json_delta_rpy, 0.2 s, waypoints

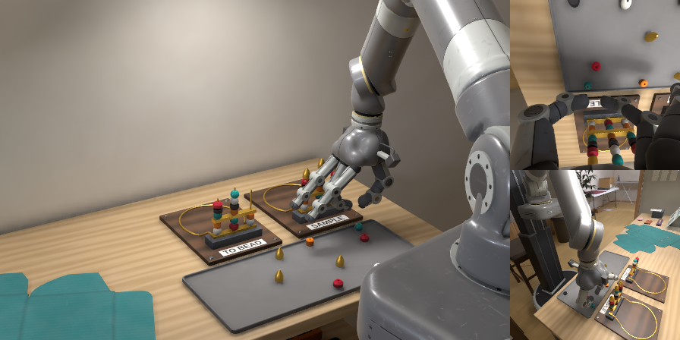R 603 -349 61, 1 5 -100, 22 97 5, 17, tips 0 -22 158, 30 124 157, 0 19 161, -30 124 157. Camera -307 724 782, 68 -60 -42, -65 -76 3

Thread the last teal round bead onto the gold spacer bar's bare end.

{"arm": {"position": {"x": -5.5, "y": -10.2, "z": -19.2}, "rotation": {"roll": -0.4, "pitch": -0.3, "yaw": 6.0}, "thumb": {"thumb_x": 0.0, "thumb_y": -0.5, "thumb_z": 0.1}, "index": {"index_x": 0.0, "index_y": -0.8, "index_z": 0.2}, "middle": {"middle_x": 0.0, "middle_y": 0.1, "middle_z": -0.1}, "ring": {"ring_x": 0.0, "ring_y": 0.1, "ring_z": -0.1}}}
